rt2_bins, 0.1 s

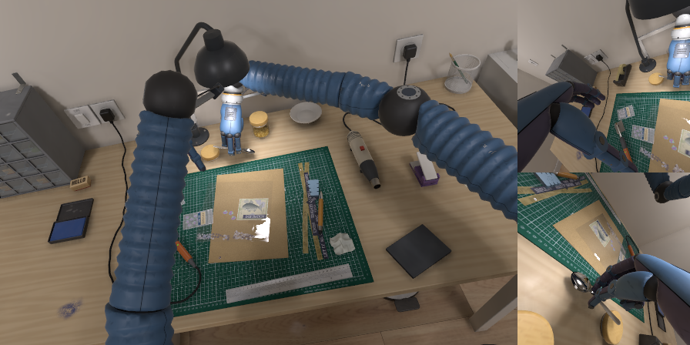R 985 -293 792, 16 11 -98, -54 84 0, 4, tips 15 30 144, 24 49 142, 6 49 142, -9 33 64. L 890 -68 1033, 0 0 -100, -100 0 0, 116, tips 15 27 139, 23 -111 142, 6 -111 142, -11 -112 137. Camera 358 172 1574, 49 -42 -77, -77 -61 -16

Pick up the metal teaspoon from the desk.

0 127 128 128 128 128 128 255 128 128 128 128 128 128 128 128 128 128 128 128 128 128 128 128 128 128 0 128 128 128 128 128 128 128 128 128 128 128 128
